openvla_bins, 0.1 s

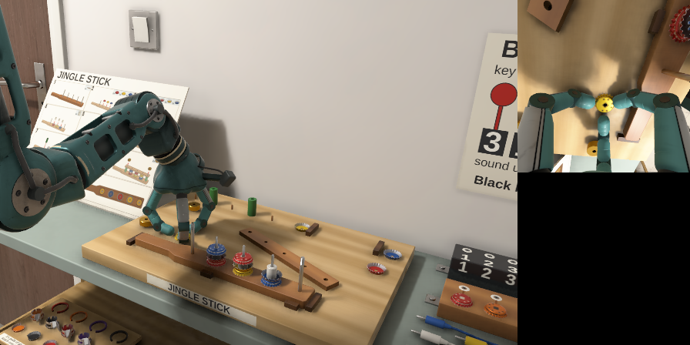R -141 119 822, -1 97 26, -72 17 -67, 30, tips 0 -23 136, 20 12 136, -20 12 136. Base. Camera 414, 5 -94 -33

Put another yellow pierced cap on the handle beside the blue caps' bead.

127 127 129 132 128 130 51 128 128 128 128 128 128 128 128 128 128 128 128
